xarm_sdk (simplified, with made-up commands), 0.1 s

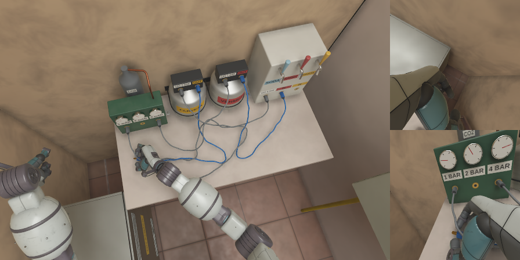R 823 -34 13, 29 62 -73, 91 -42 0, 13, tips 24 34 133, 26 82 135, 8 54 93. L 896 230 305, 68 -44 -58, 28 -58 77, 16, tips 24 -32 133, 25 -84 135, 9 -54 93. Base. Camera 395 -121 1243, 32 -18 -93, -50 -86 0
right.set_servo_cartesian([822.7, -33.6, 13.1, 179.6, -43.2, 65.4])
right.set_gripper_position(96)
right.move_thumb(24.0, 34.3, 133.4)
right.move_index(25.7, 82.1, 135.0)
right.move_middle(8.3, 54.0, 92.7)
left.set_servo_cartesian([895.9, 230.3, 304.6, 127.3, -15.9, 45.3])
left.set_gripper_position(118)
left.move_thumb(24.1, -32.2, 133.2)
left.move_index(25.4, -84.2, 135.0)
left.move_middle(8.8, -54.1, 92.7)
base.move(0.0, 0.0, 0.0)

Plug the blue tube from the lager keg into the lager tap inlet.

right.set_servo_cartesian([813.6, -34.2, 6.1, 179.6, -43.2, 67.9])
right.set_gripper_position(95)
right.move_thumb(23.9, 34.2, 133.4)
right.move_index(25.6, 81.8, 134.8)
right.move_middle(8.2, 54.0, 93.8)
left.set_servo_cartesian([896.0, 230.5, 303.9, 127.3, -15.8, 45.3])
left.move_thumb(24.0, -32.2, 133.2)
left.move_index(25.4, -84.0, 134.9)
left.move_middle(8.8, -54.1, 92.8)
base.move(-0.1, 0.1, 0.0)
